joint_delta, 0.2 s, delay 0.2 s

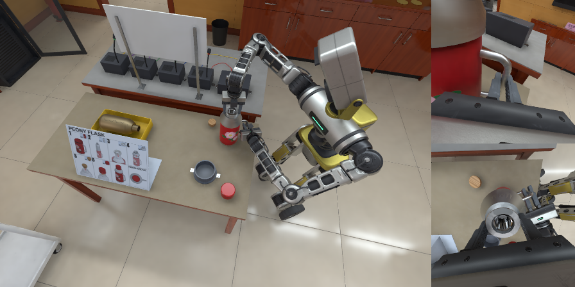R joints 126 67 -117 118 105 -89 160, 369 -289 261, 0 0 -100, -93 37 0, 65. L joints 51 0 -91 86 -93 21 -39, 271 -278 110, -17 -92 -34, -98 19 0, 12. Torso joints 364. Base. Camera 724 345 1089, -21 -49 -85, -93 36 2

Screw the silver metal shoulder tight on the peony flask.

R500501500499499499498515 L499501499501497498503488 B500500500
